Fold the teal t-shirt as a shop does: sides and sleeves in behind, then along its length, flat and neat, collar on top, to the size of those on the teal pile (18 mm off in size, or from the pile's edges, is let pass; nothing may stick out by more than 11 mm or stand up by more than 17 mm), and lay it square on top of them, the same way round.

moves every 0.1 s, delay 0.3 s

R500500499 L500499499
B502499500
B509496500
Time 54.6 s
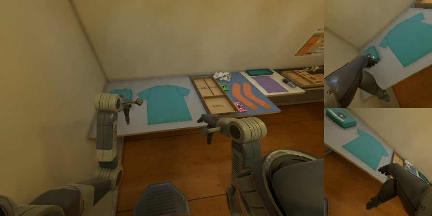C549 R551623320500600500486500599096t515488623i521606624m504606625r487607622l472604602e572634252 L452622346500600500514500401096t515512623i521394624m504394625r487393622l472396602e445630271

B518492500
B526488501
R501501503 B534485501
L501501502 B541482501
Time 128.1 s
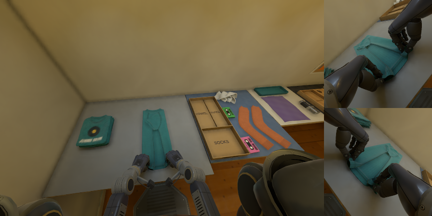C548 R509681300486599504454490588000t516536624i521550626m504551625r488545620l473549609e541616202 L477681296513599507478510403000t517468624i521454624m507453625r487453621l472452609e459619192

R498471519495502501500e507520524 L498471519496498498500
R498470522496502501500m501491496 L497470522496498498500
R497470525496503501500 L497470525496498498500
R496471527495503501500 L496472527496497498500
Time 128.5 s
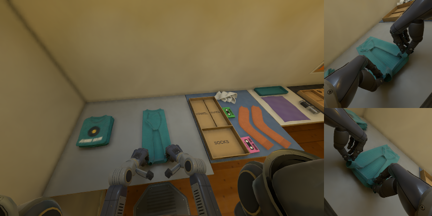C548 R508670305485599498457495590000t516535624i522549625m504551625r488544620l473549609e540622209 L476670302515599502481505402000t516468624i521453624m507454625r487453621l472452609e460625200

R496473529495502501500t503534485 L495474529496497498500
R497477531495502501500 L495476531496498498500
R497480532496502501500 L496480532496498498500
R497483531496502500500 L496483531496498498500
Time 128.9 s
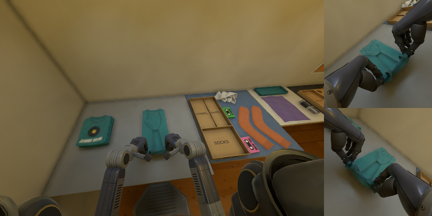C548 R507657317483598492460501592000t517535625i522549625m504551625r488544620l473549609e544633229 L474657313518598497485500401000t516468624i521453624m507454625r487453621l472452609e452634220

R496487528497502500500 L497487528497498498500
R496490523498501501500 L497491523498499499500
R498494514499501501500 L498494514499499499500
L499497505
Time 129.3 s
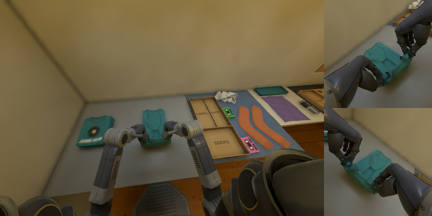C549 R505649330483597486463507593000t517536625i522550626m504551626r488544620l473549609e554637255 L473649326521597491488494401000t516468624i521453624m507454625r487453621l472452609e440637242

R500499499
hold
hold
hold
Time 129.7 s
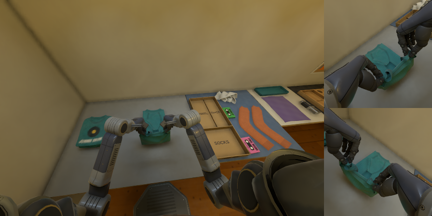C549 R505647335482597485464508593000t517536625i522550626m504551626r488544620l473549609e555637261 L472647332522597490490492401000t516468624i521453624m507454625r487453621l472452609e437636248

hold
R501500499
hold
hold
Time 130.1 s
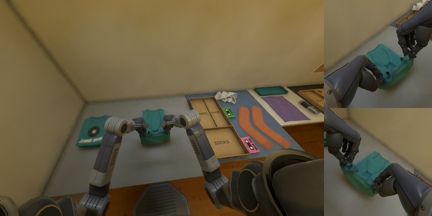C549 R504647335482597485464508593000t517536625i522550626m504551626r488544620l473549609e555637261 L472647332522597490490492401000t516468624i521453624m507454625r487453621l472452609e437636248

R500500499
hold
hold
hold
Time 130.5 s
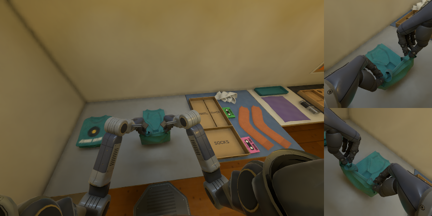C549 R505647335482597485464508593000t517536625i522550626m504551626r488544620l473549609e555637261 L472647332522597490489492401000t516468624i521453624m507454625r487453621l472452609e437636248

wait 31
B503500500
B513500500
B527500500
B537500500
B540500500
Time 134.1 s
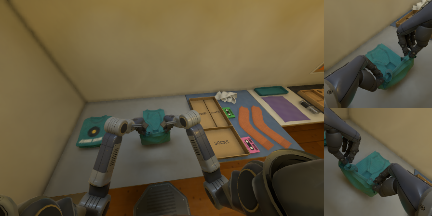C548 R505647336482597485464508593000t517536625i522550626m504551626r488544620l473549609e555637263 L472647332522597490489492401000t516467623i521453624m507454625r487453621l472452609e437636250

B536500500
B525500500
B511500500
hold
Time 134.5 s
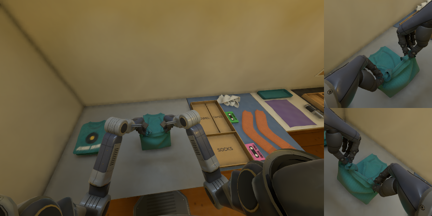C549 R505648335482597485464508593000t517536625i522550626m504551626r488544620l473549609e555637262 L472648332522597490490492401000t516467623i521453624m507454625r487453621l472452609e437636248

hold
hold
R500502504499500500500
hold
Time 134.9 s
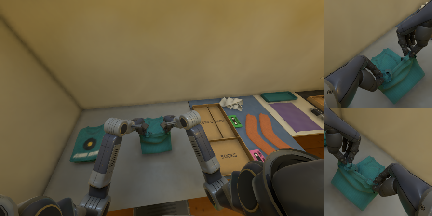C549 R505647335482597485464507593000t517536625i522550626m504551626r488544620l473549609e555637260 L472647331522597490489492401000t516467623i521453624m507454625r487453621l472452609e437636247

hold
hold
R500498496
hold
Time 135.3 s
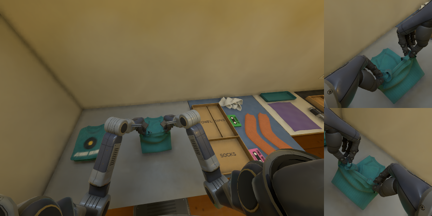C549 R505648335482597484464508593000t517536625i522550626m504551626r488544620l473549609e555637261 L472647332522597490490492401000t516467623i521453624m507454625r487453621l472452609e437636247

R500500500
hold
hold
hold
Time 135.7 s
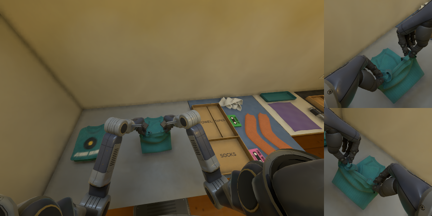C549 R505647335481597485464508593000t517536625i522550626m504551626r488544620l473549609e555637261 L472647332522597490489492401000t516467623i521453624m507454625r487453621l472452609e437636248

hold
hold
hold
hold
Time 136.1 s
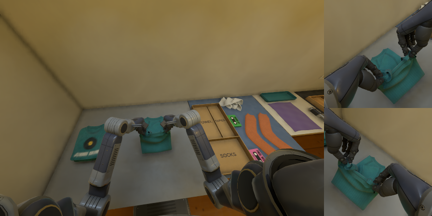C549 R505648335481597484464508593000t517536625i522550626m504551626r488544620l473549609e555637261 L472647332522597490489492401000t516467623i521453624m507454625r487453621l472452609e437636248

hold
hold
hold
hold
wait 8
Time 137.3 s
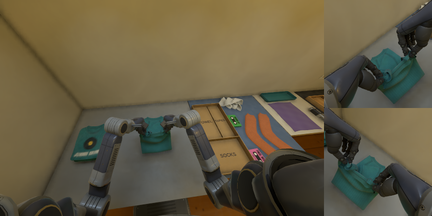C549 R505648335481597484464508593000t517536625i522550626m504551626r488544620l473549609e555637261 L472647332522597490489492401000t516467623i521453624m507454625r487453621l472452609e437636248

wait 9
R500501508498501500500 L499501509498499499500
R500503518496502501500 L497504519496498499500
R499508527495502501500 L496508527496498499500
R499512531496502501500 L495512532496497498500
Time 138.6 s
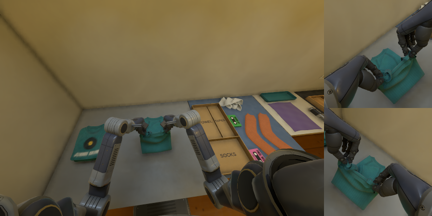C549 R505648336481597484465509593000t517536625i522550626m504551626r488544620l473549609e556636263 L472647332523597490490492401000t516467623i521453624m507454625r487453621l472452609e436636250

R499515533496503501500 L494516533496497498500
R498518532496503501500 L495518532496497498500
R498521531496503501500 L495521530496497498500
R498524529496503501500 L496524529497497498500
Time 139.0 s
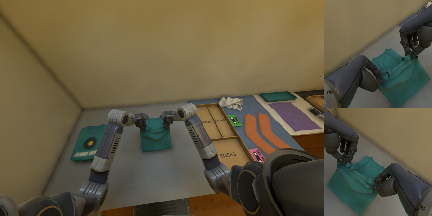C549 R504652348480595478468515593000t517536625i522550626m504551626r488544620l473549609e558633276 L470652345526595484493485401000t516467623i521453624m507454625r487453621l472452609e432632262

R498525527496503501500 L497525528497497498500
R498525525496503501500 L497525526496497498500t503471488
R498524522496503501500 L497524522496497498500
R498522518497503500500 L497522517497497499500
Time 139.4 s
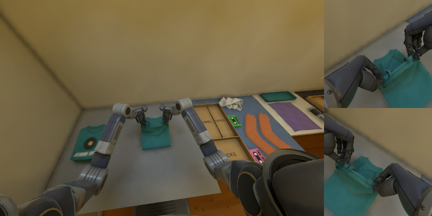C549 R503662362477593471471522593000t517536625i522550626m504551626r488544620l473549609e558629286 L468662359529593478496478402000t516467623i521453624m507454625r487453621l472452609e431627272

R499518513497503500500 L497519513498497499500
R499514510497503501500 L498515510498498499500
R499510506498502501500 L499510506498498499500
R500507503499501500500 L500506503
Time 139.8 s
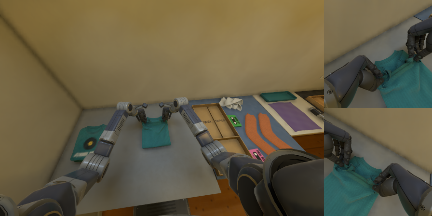C549 R502672371476591466475528593000t517536625i522550626m504551626r488544620l473549609e556624294 L467672368533591474500472404000t516467624i521453624m507454625r487453621l472452609e432623280

R500502501500501500500 L500502501500499500500
R500500499
hold
hold
